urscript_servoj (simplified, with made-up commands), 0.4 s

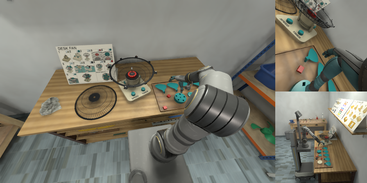R joints -3 -1 -47 119 42 53 -88, 385 -173 123, 0 1 -100, 94 35 0, 81, tips 13 -17 100, 17 95 101, 3 97 102. Torso joints 493. Base. Head -9 53. Camera 12 147 607, 60 -9 -79, -15 -99 0
servoj([-0.0594, -0.0189, -0.8220, 2.0692, 0.7340, 0.9257, -1.5311])
rq_move(0)
set_thumb([0.013, -0.017, 0.100])
set_index([0.017, 0.095, 0.101])
set_middle([0.003, 0.097, 0.102])
set_torso([0.493])
set_base([0.000, 0.000, 0.0000])
set_head([-0.1485, 0.9188])

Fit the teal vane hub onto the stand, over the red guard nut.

servoj([0.1496, 0.2865, -0.8854, 2.0156, 0.9828, 1.1616, -2.0456])
set_thumb([0.013, -0.018, 0.099])
set_index([0.017, 0.096, 0.100])
